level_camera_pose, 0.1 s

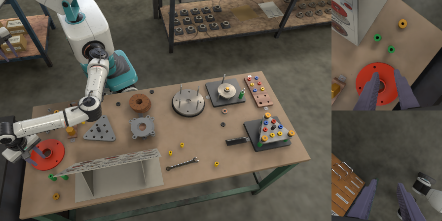R -904 995 1012, 0 100 0, 68 0 73, 44. L -568 1004 385, 0 100 0, -58 0 -81, 32. Base. Camera 1157, 0 84 54, 100 0 0
R274749503500600500568500573044 L358751346500600500442500419032 B500500500

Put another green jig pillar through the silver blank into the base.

L362756338500600499454499411032
